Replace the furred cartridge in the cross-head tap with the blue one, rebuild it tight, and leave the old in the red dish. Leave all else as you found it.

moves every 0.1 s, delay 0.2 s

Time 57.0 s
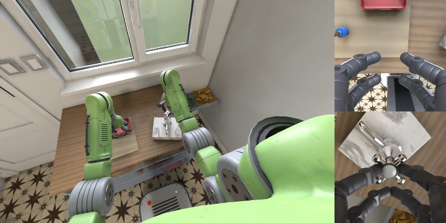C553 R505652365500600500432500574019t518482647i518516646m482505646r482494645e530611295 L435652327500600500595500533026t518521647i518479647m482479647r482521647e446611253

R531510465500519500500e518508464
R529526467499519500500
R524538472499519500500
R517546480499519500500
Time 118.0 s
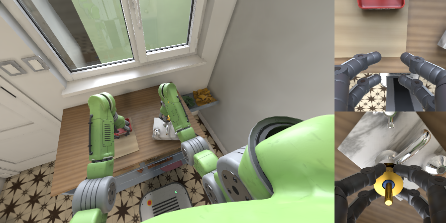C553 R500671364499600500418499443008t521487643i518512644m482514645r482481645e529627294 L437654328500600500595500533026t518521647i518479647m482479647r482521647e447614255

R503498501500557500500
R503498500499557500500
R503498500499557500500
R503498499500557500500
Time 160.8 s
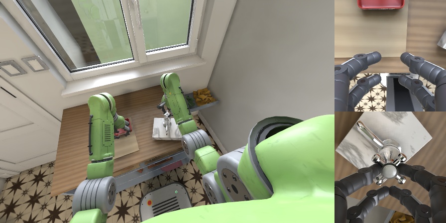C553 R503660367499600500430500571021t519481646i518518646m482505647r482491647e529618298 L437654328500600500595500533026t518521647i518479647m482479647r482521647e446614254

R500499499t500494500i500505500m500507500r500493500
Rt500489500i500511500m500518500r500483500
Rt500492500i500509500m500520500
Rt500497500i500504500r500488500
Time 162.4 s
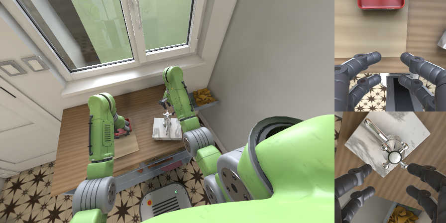C553 R512648367499600500429499571056t519464647i518536646m482536647r482464647e533611296 L437654327500600500595500533026t518521647i518479647m482479647r482521647e447614254

R547498498
R543500498
R538502498
R526504498
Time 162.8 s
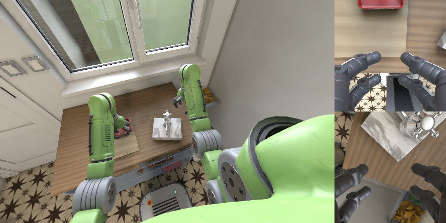C553 R529647367499600500430499571059t519462646i518537646m482537647r482462647e539610294 L437654327500600500595500533026t518521647i518479647m482479647r482521647e446614254

R515504499
R506502499
hold
hold
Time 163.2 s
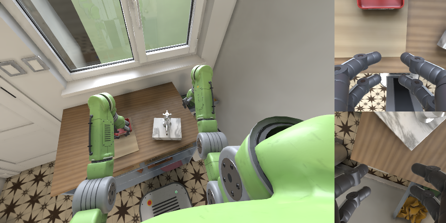C553 R539649366499600500429500571059t519462646i518537646m482537647r482462647e542611293 L437654328500600500595500533026t518521647i518479647m482479647r482521647e446614254

hold
R500500498
hold
hold
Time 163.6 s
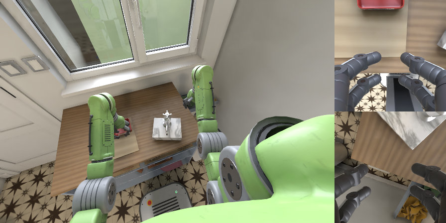C553 R539649366500600500430500571059t519462646i518537646m482537647r482462647e542611293 L437654327500600500595500533026t518521647i518479647m482479647r482521647e446614254

R500499499
hold
hold
hold
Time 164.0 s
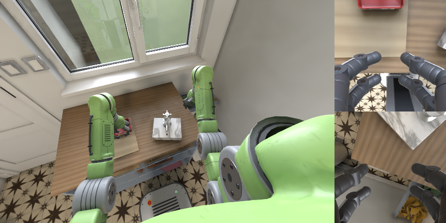C553 R539649366500600500430500571059t519462646i518537646m482537647r482462647e542611293 L437654327500600500595500533026t518521647i518479647m482479647r482521647e446614254

hold
hold
hold
hold
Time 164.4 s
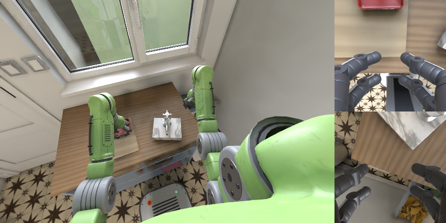C553 R539649366500600500430500571059t519462646i518537646m482537647r482462647e542611293 L437654327500600500595500533026t518521647i518479647m482479647r482521647e446614254

done
